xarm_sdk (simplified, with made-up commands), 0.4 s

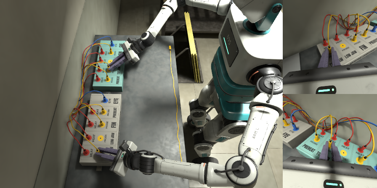R 676 -103 77, 79 33 -52, 39 -92 1, 12. L 670 381 77, 79 -31 -53, -36 -93 0, 12. Base. Camera 490 661 971, 1 -55 -83, -100 -3 1
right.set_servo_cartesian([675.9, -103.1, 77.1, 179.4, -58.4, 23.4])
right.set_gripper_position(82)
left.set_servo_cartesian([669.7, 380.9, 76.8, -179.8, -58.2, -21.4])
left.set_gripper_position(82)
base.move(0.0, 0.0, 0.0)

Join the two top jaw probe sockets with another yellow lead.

right.set_servo_cartesian([675.2, -103.1, 70.6, 179.7, -55.5, 23.1])
right.set_gripper_position(0)
left.set_servo_cartesian([669.1, 380.7, 70.3, -180.4, -55.4, -21.3])
left.set_gripper_position(2)
base.move(-0.1, 0.0, 0.0)
